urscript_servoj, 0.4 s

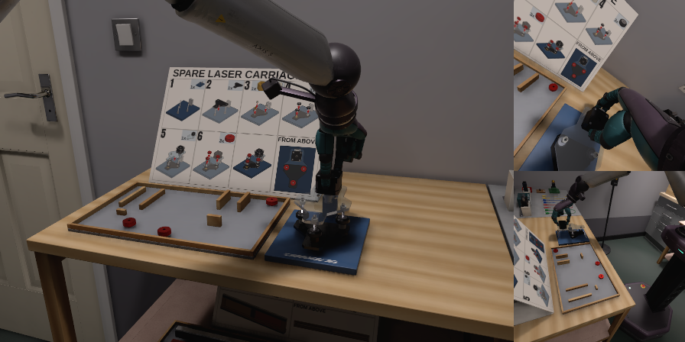R joints 26 57 -5 61 47 39 -66, 705 -248 107, 2 5 -100, 99 13 2, 36, tips 15 21 124, 24 72 125, 6 72 126, -10 43 56, -22 41 51. Torso joints 724. Camera -26 -503 388, 83 46 -33, 48 -88 -2
servoj([0.4528, 1.0027, -0.0915, 1.0650, 0.8151, 0.6838, -1.1473])
rq_move(160)
set_thumb([0.015, 0.021, 0.124])
set_index([0.024, 0.072, 0.125])
set_middle([0.006, 0.072, 0.126])
set_ring([-0.010, 0.043, 0.056])
set_little([-0.022, 0.041, 0.051])
set_torso([0.724])

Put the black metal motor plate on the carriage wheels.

servoj([0.4573, 1.0195, -0.0809, 1.0678, 0.8208, 0.6663, -1.1628])
rq_move(199)
set_thumb([0.020, 0.063, 0.108])
set_index([0.021, 0.049, 0.118])
set_middle([0.005, 0.052, 0.117])
set_ring([-0.011, 0.042, 0.056])
set_little([-0.021, 0.041, 0.052])
